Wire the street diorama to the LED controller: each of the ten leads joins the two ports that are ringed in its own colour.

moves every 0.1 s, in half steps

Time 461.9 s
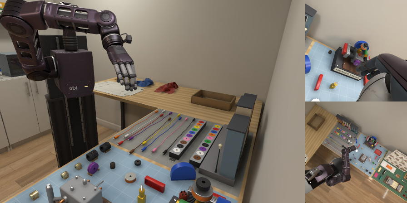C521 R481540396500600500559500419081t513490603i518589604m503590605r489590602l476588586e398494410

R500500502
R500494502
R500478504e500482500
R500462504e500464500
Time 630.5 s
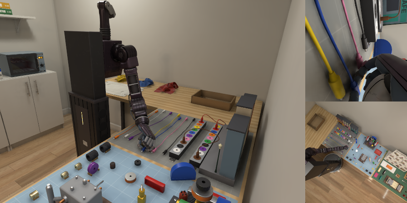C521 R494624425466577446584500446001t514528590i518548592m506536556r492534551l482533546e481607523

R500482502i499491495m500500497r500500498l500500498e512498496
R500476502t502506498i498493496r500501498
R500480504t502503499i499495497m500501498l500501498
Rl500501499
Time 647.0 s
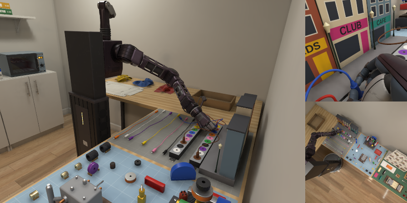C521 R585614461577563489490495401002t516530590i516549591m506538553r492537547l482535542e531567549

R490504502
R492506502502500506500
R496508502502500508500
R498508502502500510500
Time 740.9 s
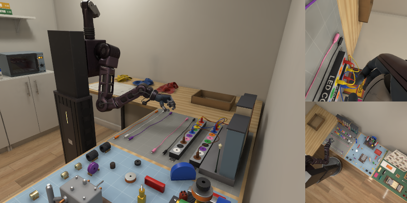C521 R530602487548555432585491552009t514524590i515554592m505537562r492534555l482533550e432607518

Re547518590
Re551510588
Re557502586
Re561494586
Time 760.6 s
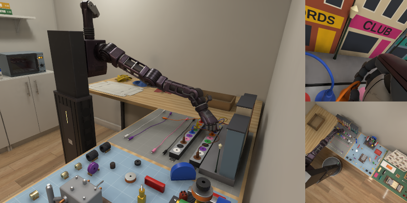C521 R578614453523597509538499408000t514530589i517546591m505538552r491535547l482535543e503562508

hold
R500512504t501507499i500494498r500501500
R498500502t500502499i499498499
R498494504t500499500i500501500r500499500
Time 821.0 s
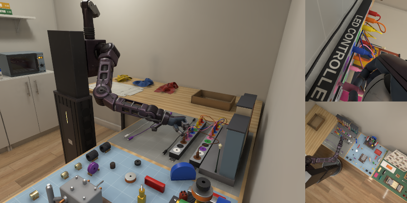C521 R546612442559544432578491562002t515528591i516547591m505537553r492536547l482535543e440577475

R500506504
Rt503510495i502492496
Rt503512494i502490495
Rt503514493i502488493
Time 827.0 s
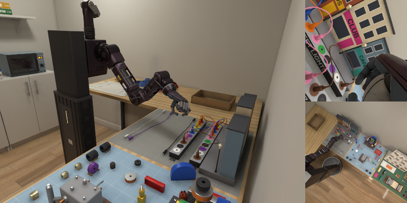C521 R534589441495590456589484457008t514525590i515554592m505536562r492534555l482532550e481591511

R495482484516534487500e567458534
R495480484516534485500e563454530
R495480484514534484500e559448528
R494482486514534484500e555444526
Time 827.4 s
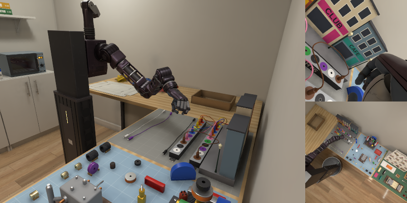C521 R533585438496596471571482432008t514525590i515554592m505536562r492534555l482532550e495581518

R494482486512534484500e551442524
R494482486511532482500e543442519
R493484484511532480500e536448513
R493484484509534480500e524460505
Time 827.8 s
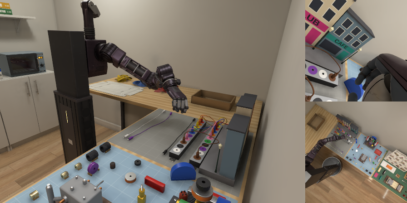C521 R532582435502598479553481417008t514525590i515554592m505536562r492534555l482532550e504569522

R492482486507534480500
R492480486507534478500
R492482486505532478500
R494482486503532478500
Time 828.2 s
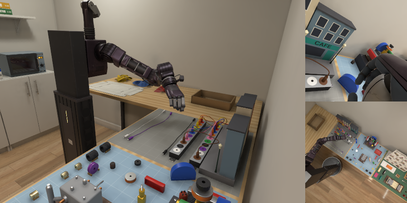C521 R531578431514597482525479405008t514525590i515554592m505536562r492534555l482532550e507564522

R494484488503534478500
R492484488501534478500
R492482488499532478500
R492482488497532478500
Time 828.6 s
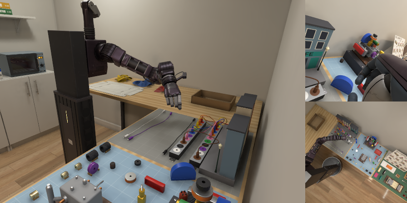C521 R530575428525594477497477403008t514525590i515554592m505536562r492534555l482532550e508561523

R492484488495534478500
R492484488493532478500
R494486488493532478500
R494492488493532480500
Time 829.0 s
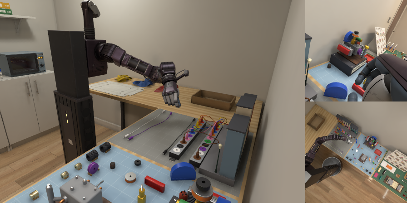C521 R529572424533588466471475408008t514525590i515554592m505536562r492534555l482532550e509560524

R493516482491528484500
R491540478492524488500
R493544482496514492500
R494536488
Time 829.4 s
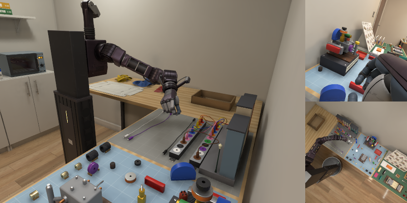C521 R528579420535584458456475414008t514525590i515554592m505536562r492534555l482532550e508562524

R496520496
hold
hold
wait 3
R496500500
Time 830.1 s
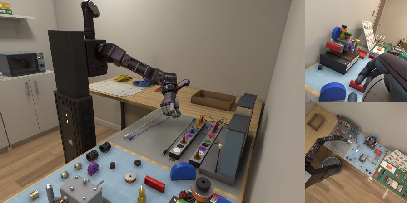C521 R528581419535584458456475414008t514525590i515554592m505536562r492534555l482532550e508563523

hold
hold
hold
B498499498
B491496491
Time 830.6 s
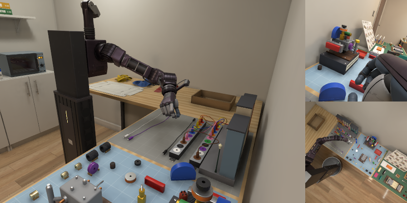C521 R528581419535584458456475414008t514525590i515554592m505536562r492534555l482532550e507563523

B480492482
R496500494500500500500 B470489472
B461485463
B453483456
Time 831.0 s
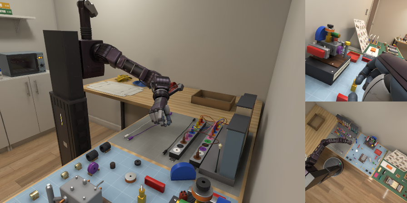C521 R513581396531584455449474418008t514525590i515554592m505536562r492534555l482532550e501563501

B447481451
B441479446
R496498502 B437478442
B437478441
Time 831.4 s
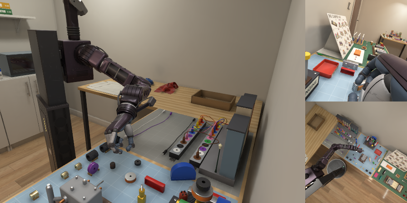C521 R484581360524584451439474425008t514525590i515554592m505536562r492534555l482532550e484563461

B437478440
B440479443
B443480447
B448482452
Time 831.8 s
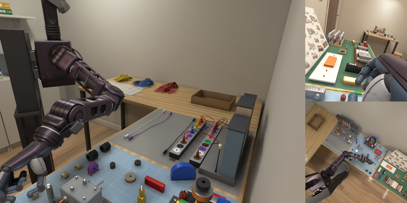C521 R435581317515584447425474439008t514525590i515554592m505536562r492534555l482532550e458563421

B456484459
B465487467
B474490476
B484494485
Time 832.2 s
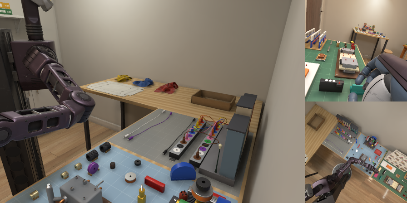C521 R404581298509584446419474447008t514525590i515554592m505536562r492534555l482532550e439563399

B494498494
hold
hold
hold
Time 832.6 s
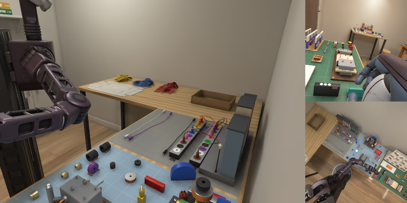C521 R402581297508584446419474448008t514525590i515554592m505536562r492534555l482532550e437563397

hold
R498514502502500498500
R500530506504500494500
R500554508506500490500
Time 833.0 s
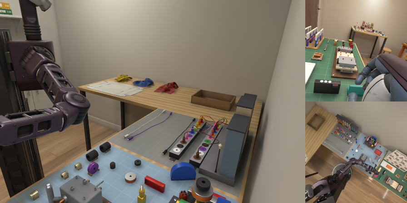C521 R402584297510584447418477447008t514525590i515554592m505536562r492534555l482532550e437563397

R498574508508500486500
R498584510510498484500
R496586510510498484500
R498588510510500484500
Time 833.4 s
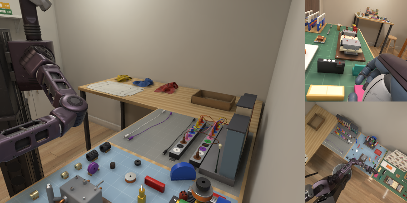C521 R402602298520586453417489445008t514525590i515554592m505536562r492534555l482532550e435566396

R498582508508500484500
R498562508506500488500
R498538506506500494500
R498518504
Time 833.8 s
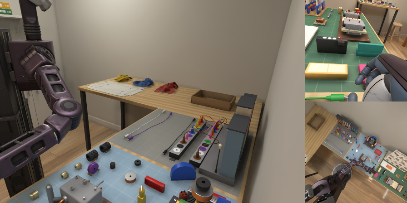C521 R402616299527587458416500445008t514525590i515554592m505536562r492534555l482532550e431568394

hold
R500500504
hold
hold
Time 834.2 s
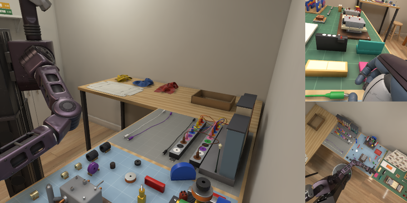C521 R401617299527587459416500445008t514525590i515554592m505536562r492534555l482532550e431568394

hold
R504504496t500498500i500502500
R508512488
R513522478e473512483
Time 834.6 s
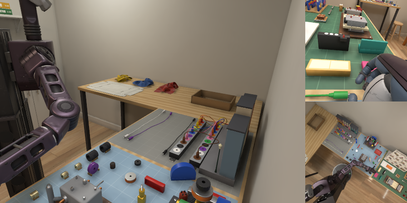C521 R402618298527587459416500445010t514523590i515555592m505537562r492534555l482532550e430568393

R515528472e461522483
R511530480498502498500e460526489
R504528492e466528495
R502520502500500500500e476524499
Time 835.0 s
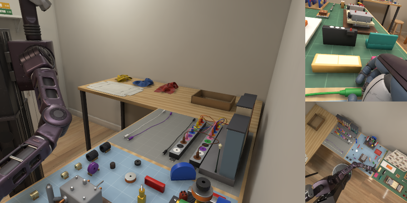C521 R405625293527586458416500446011t514523590i515556592m505537562r492534555l482532550e423573391

R502512504e484516499
R500506504
hold
hold
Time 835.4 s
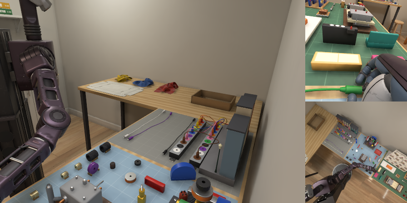C521 R404626294527587458416500446011t515523590i515556591m505537562r492534555l482532550e421575391

hold
Ri499501501
Rt499504501i500497501
Rt499505500i500496500
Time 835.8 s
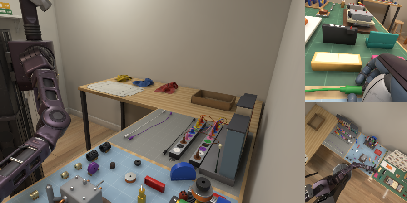C521 R404626293527587458416500446010t515524591i515555591m505537562r492534555l482532550e421575391

Ri500495500
Ri500495500
Rt499502500i500496500
Rt499502500i500496500
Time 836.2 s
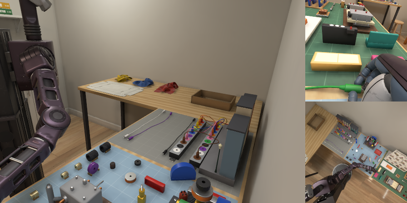C521 R404626293527587458416500446005t515526590i515550591m505537562r492534555l482532550e421575391

Rt499499500i500499500
Rt500503498i501496498m500500499r500500499l500501499
Rt500507496i501493496m500500497r500500497l500500498
Rt500509496i501492496l501500498
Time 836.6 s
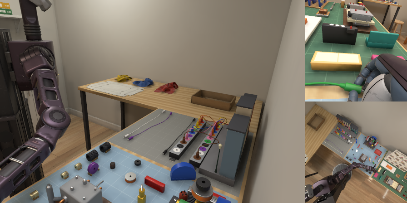C521 R404626293527587458416500446003t515527589i515548590m505537561r492534554l482533549e421575391

Rt500509497i501492497m500500497l501500498
Rt500509497m500500497r500500498l501500498
Rr500500498l500500498
Rt500510496i501492497m500500497r500500498l500500498
hold
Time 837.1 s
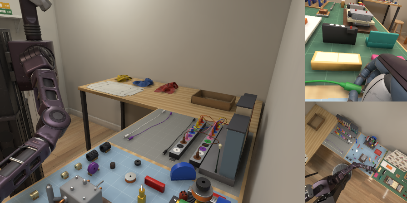C521 R404626294527587458416500446002t516528590i516547591m505537556r492534550l483533546e421575391

Rm500500498r500500498l500500498
R502502502e492508502
R502500502m500501498r499501498l500501499e490510502
R502498502e492508502
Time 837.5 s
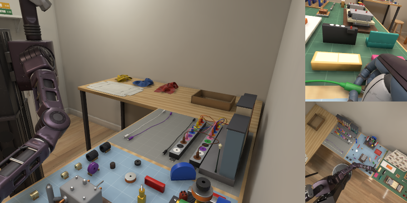C521 R404626294527587458416500446002t515528590i515547591m505537554r492534549l482533544e420577392

R502494502e494506502
R500490502t501509496r500501499l500501499e496506502
R498484504t500506498i501495498e498504502
R500480504t500504498i501496498r500501499e498504502
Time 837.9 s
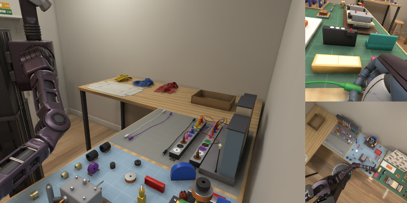C521 R404624293527587458416500446002t515528590i515548591m505538553r492535548l482534543e420578392

R502486504
R500492502
hold
hold
R504484502498498504500
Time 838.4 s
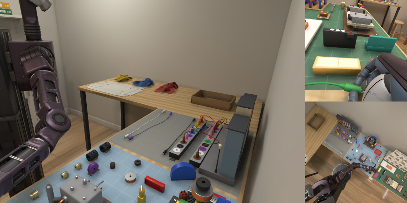C521 R405622294527587458416500446003t515528590i516548591m505538553r492536547l482535543e420578393

R508466502494494508500
R512440500490488512500
R518420499487484518500
R522412495485482520500
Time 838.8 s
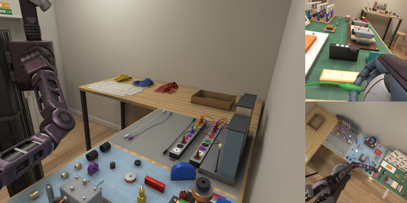C521 R407611293523586455421489440003t515528590i516548591m505538553r492536547l482535543e423578395

R524412491485480518500t501506498i501495498
R524414487486480514500t501507497i501494497
R527412483486480514500t501506498i501495498
R527412483486480514500t500505498i500496498
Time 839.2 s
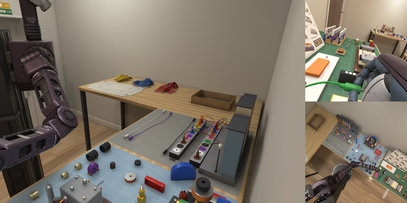C521 R412593290519584449433474431003t515528590i516548591m505538553r492536547l482535543e425576395

R527416483486480512500
R527416481486482512500
R529418481486484512500t501505498
R527420483488486510500
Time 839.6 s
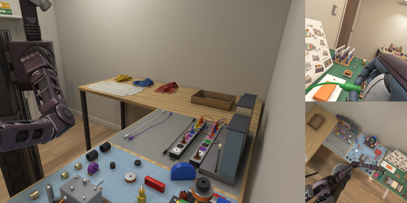C521 R418575285519580444445461426003t515528590i515548592m505538553r492536547l482535543e424572391

R527422483488488510500
R525424483488490510500
R525426483488490510500
R522428485488490510500
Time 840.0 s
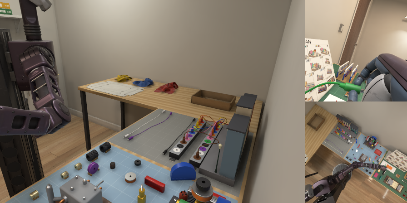C521 R423559280517577438454451426003t516528590i515548592m505538553r492536547l482535543e424566386

R518434489488492508500
R516438489490492508500
R514440488490492508500
R512444490490492508500
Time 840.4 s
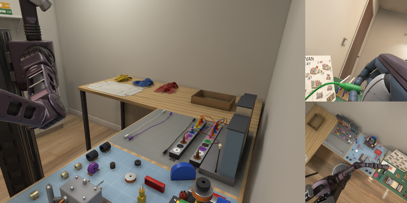C521 R427545277516573434462443427003t516528590i515548592m505538553r492536547l482535543e422560382

R512448492490492506500
R510448494490492506500e487478484
R508448496490494506500
R506448498490494506500
